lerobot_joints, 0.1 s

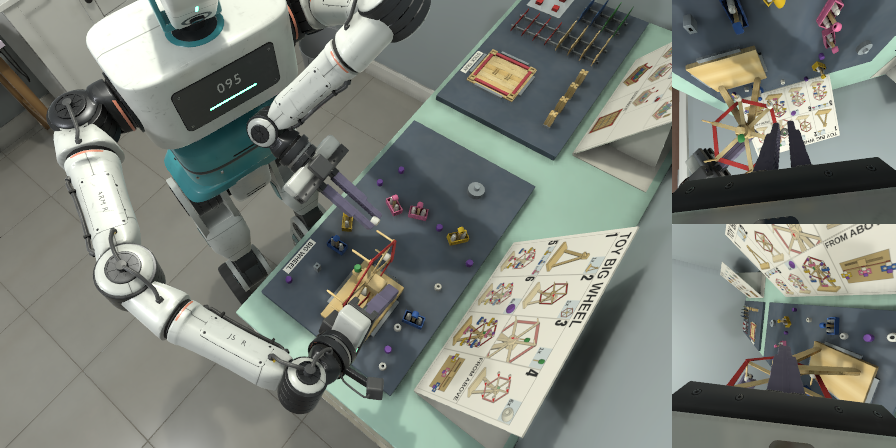R joints 86 16 -99 43 -24 74 -2, 571 27 186, -22 84 -50, 12 -48 -87, 0. L joints 122 0 -120 131 -117 98 -40, 441 89 218, 82 28 -50, -24 96 14, 14. Torso joints 363. Base. Camera 744 -178 972, -39 24 -89, 60 80 -5
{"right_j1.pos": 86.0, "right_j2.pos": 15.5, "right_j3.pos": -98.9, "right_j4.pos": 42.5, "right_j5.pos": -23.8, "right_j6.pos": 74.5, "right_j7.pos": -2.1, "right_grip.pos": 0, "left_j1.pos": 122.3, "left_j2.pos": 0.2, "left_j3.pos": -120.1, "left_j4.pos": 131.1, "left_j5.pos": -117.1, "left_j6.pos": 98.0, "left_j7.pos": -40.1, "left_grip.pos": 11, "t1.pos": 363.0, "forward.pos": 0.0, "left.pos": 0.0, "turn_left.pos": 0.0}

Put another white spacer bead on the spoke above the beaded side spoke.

{"right_j1.pos": 86.0, "right_j2.pos": 15.5, "right_j3.pos": -98.9, "right_j4.pos": 42.6, "right_j5.pos": -23.8, "right_j6.pos": 74.4, "right_j7.pos": -2.1, "right_grip.pos": 0, "left_j1.pos": 122.1, "left_j2.pos": -5.0, "left_j3.pos": -120.5, "left_j4.pos": 127.9, "left_j5.pos": -117.4, "left_j6.pos": 101.0, "left_j7.pos": -39.6, "left_grip.pos": 0, "t1.pos": 363.0, "forward.pos": -0.1, "left.pos": 0.0, "turn_left.pos": 0.0}
